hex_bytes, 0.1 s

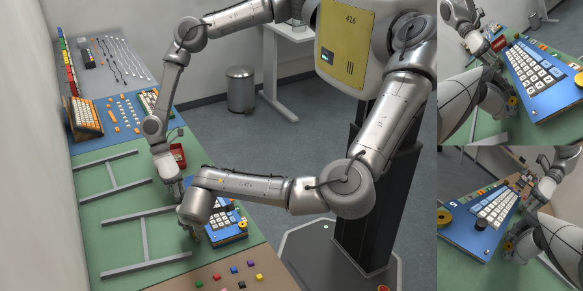R -193 832 938, 0 100 0, 39 0 -92, 20, tips 16 33 135, 25 69 135, 6 68 136, -11 43 72. L -121 832 760, 0 100 0, 39 0 -92, 19, tips 15 -32 135, 26 -68 136, 7 -66 136, -11 -44 71. Base. Camera 854, -4 57 82, 100 7 0

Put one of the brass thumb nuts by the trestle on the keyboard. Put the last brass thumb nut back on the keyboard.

800800800800800800D0D8008008008007F2800800800800800800800800800800800800800F6780C7B47F77F57D87F58018327F8800800800800800800
